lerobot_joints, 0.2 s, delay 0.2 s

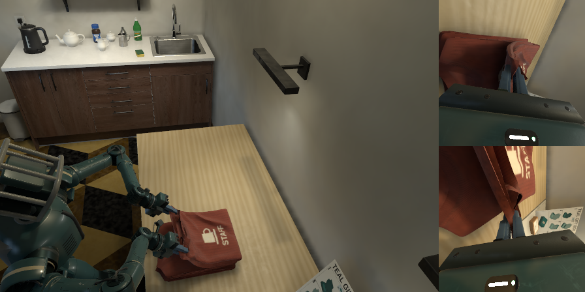R joints 112 27 -120 115 -133 67 14, 540 -95 163, 74 -2 -67, 67 -1 74, 7. L joints 82 40 -86 119 -142 82 170, 526 115 164, 73 -3 -68, 68 -2 73, 7. Torso joints 358. Base. Camera 436 -833 1318, 23 75 -62, 97 -25 5
{"right_j1.pos": 111.7, "right_j2.pos": 27.3, "right_j3.pos": -120.4, "right_j4.pos": 114.6, "right_j5.pos": -132.6, "right_j6.pos": 66.9, "right_j7.pos": 13.9, "right_grip.pos": 6, "left_j1.pos": 81.6, "left_j2.pos": 39.8, "left_j3.pos": -85.8, "left_j4.pos": 119.3, "left_j5.pos": -142.2, "left_j6.pos": 81.8, "left_j7.pos": 170.1, "left_grip.pos": 6, "t1.pos": 357.9, "forward.pos": 0.0, "left.pos": 0.0, "turn_left.pos": 0.0}

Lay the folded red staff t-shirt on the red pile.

{"right_j1.pos": 108.8, "right_j2.pos": 27.4, "right_j3.pos": -121.8, "right_j4.pos": 117.3, "right_j5.pos": -136.8, "right_j6.pos": 68.4, "right_j7.pos": 18.0, "right_grip.pos": 4, "left_j1.pos": 75.6, "left_j2.pos": 39.8, "left_j3.pos": -84.7, "left_j4.pos": 121.5, "left_j5.pos": -146.8, "left_j6.pos": 83.8, "left_j7.pos": 171.3, "left_grip.pos": 4, "t1.pos": 357.3, "forward.pos": 0.0, "left.pos": 0.1, "turn_left.pos": 0.0}
